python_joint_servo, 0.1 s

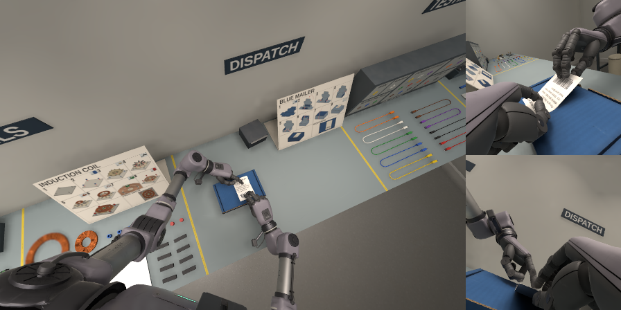R joints -23 -5 93 104 -45 -104, 341 -12 967, 49 62 -61, 58 30 76, 4, tips 14 37 125, 21 55 124, 5 56 125, -12 43 56, -28 40 51. L joints 7 7 58 -119 76 99, 385 90 924, -27 -31 -91, -43 89 -17, 0, tips 32 -78 95, 27 -115 119, 5 -40 64, -11 -37 58, -27 -36 55. Torso joints 698. Base. Camera 214 16 1786, 35 10 -93, 28 -96 0
right.servo_j([-0.401, -0.079, 1.627, 1.806, -0.792, -1.815])
right.gripper.move(0.004)
right.move_thumb(0.014, 0.037, 0.125)
right.move_index(0.021, 0.055, 0.124)
right.move_middle(0.005, 0.056, 0.125)
right.move_ring(-0.012, 0.043, 0.056)
right.move_little(-0.028, 0.040, 0.051)
left.servo_j([0.128, 0.114, 1.016, -2.079, 1.324, 1.724])
left.gripper.move(0.000)
left.move_thumb(0.032, -0.078, 0.095)
left.move_index(0.027, -0.115, 0.119)
left.move_middle(0.005, -0.040, 0.064)
left.move_ring(-0.011, -0.037, 0.058)
left.move_little(-0.027, -0.036, 0.055)
torso.move(0.698)
base.move(0.000, 0.000, 0.000)

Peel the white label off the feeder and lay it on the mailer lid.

right.servo_j([-0.441, -0.050, 1.654, 1.844, -0.797, -1.828])
right.gripper.move(0.014)
right.move_thumb(0.016, 0.031, 0.124)
right.move_index(0.022, 0.060, 0.125)
right.move_middle(0.005, 0.062, 0.125)
right.move_ring(-0.012, 0.042, 0.061)
right.move_little(-0.028, 0.039, 0.055)
left.servo_j([0.125, 0.112, 1.021, -2.114, 1.311, 1.750])
left.move_index(0.026, -0.102, 0.125)
left.move_little(-0.027, -0.035, 0.055)
